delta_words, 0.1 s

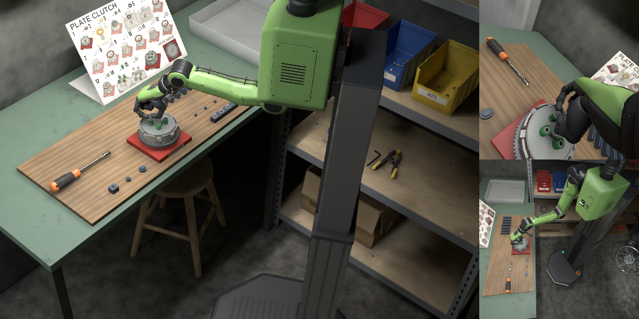R -231 1352 1606, 0 100 0, -92 0 38, 0, tips 14 36 107, 23 55 109, 7 45 69, -10 42 62. Base. Camera 2317, 3 69 73, 100 -4 0

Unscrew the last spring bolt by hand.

R down 1 away 1 tipaway 0t495500499i503500499m500500499r500500500 B500500500
